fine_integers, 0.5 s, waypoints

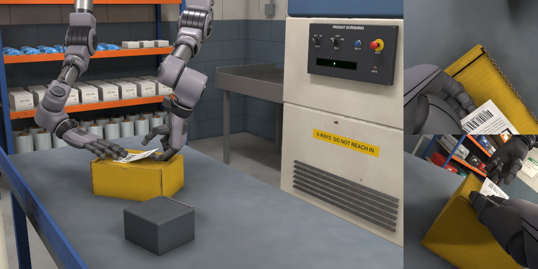R 446 -104 49, 11 28 -95, 30 90 30, 32, tips 55 104 75, 31 145 95, 5 155 99, -20 145 97, -44 122 85. L 510 63 132, -24 -86 -46, -11 -44 89, 24, tips 15 -29 124, 22 -68 125, 5 -67 125, -11 -40 65, -27 -39 58. Base. Camera 1759 307 505, -96 -7 -26, -8 100 -1
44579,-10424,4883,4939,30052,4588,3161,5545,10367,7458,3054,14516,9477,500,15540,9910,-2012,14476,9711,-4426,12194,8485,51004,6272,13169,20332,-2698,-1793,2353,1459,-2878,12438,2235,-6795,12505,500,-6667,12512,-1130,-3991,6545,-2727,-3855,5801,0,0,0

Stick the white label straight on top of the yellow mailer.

44215,-10679,3855,5136,30348,3686,1621,5540,10370,7455,2950,13382,10606,500,14193,11289,-1915,13901,10374,-4455,12190,8481,51113,7190,13077,20327,-2711,-1805,2470,1465,-2900,12454,2213,-6606,12517,500,-7068,12514,-1136,-4002,6602,-2732,-3776,5966,8,13,1
